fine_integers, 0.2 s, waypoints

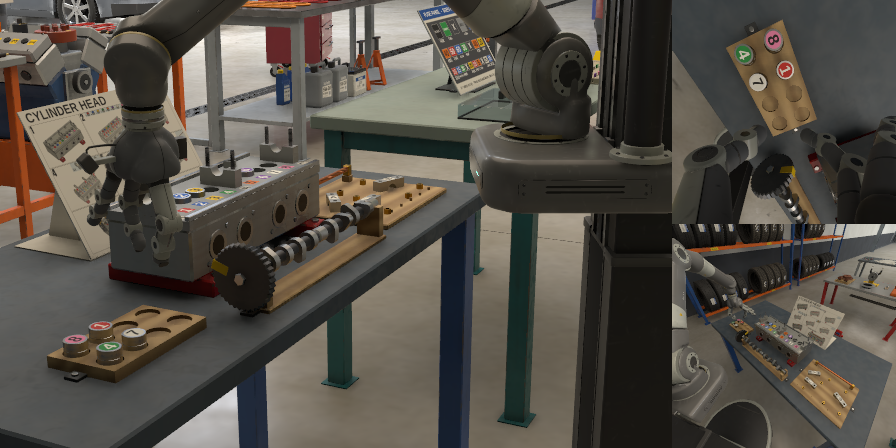R 653 187 148, 3 -5 -100, 62 -78 5, 45, tips 0 -36 176, 30 122 159, 0 33 178, -30 124 157. Base. Camera 327 1646 614, 3 -96 -29, -100 -3 -1
65329,18745,14838,29154,10236,158,4500,0,-3561,17621,3034,12242,15909,0,3269,17819,-3034,12443,15718,0,0,0

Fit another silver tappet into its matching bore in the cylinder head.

66587,25293,8259,29492,9279,279,4490,0,-3571,17615,3034,12481,15676,0,3300,17811,-3034,12442,15739,0,0,-2
